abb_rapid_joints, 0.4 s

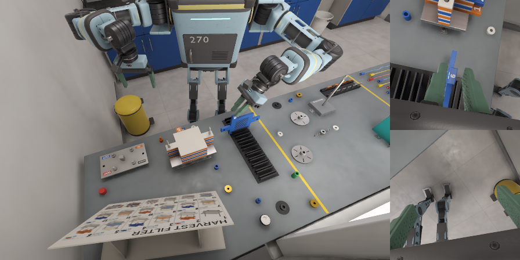R joints 117 61 -82 118 99 -100 58, 419 -290 240, 0 0 -100, 0 -100 0, 110. L joints 88 47 -66 114 80 -68 -4, 493 114 163, 22 -51 -83, -92 -40 0, 22. Torso joints 451. Base. Camera 985 -10 726, -57 -6 -82, -5 100 -4
T_ROB_R: MoveAbsJ [116.9,61.4,-82.0,118.2,98.6,-99.9,57.7], vmax, fine, tool0;
T_ROB_R: g_MoveTo 110.0;
T_ROB_L: MoveAbsJ [87.7,46.7,-66.5,113.9,80.0,-67.7,-4.1], vmax, fine, tool0;
T_ROB_L: g_MoveTo 21.8;
Set_torso [450.7];
Set_base [0.0,0.0,0.0];

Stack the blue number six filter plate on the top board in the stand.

T_ROB_R: MoveAbsJ [117.2,61.4,-81.8,118.3,98.8,-100.1,57.8], vmax, fine, tool0;
T_ROB_L: MoveAbsJ [86.0,47.1,-69.0,113.3,78.1,-64.3,-5.5], vmax, fine, tool0;
Set_torso [449.3];
Set_base [-0.1,0.2,0.0];
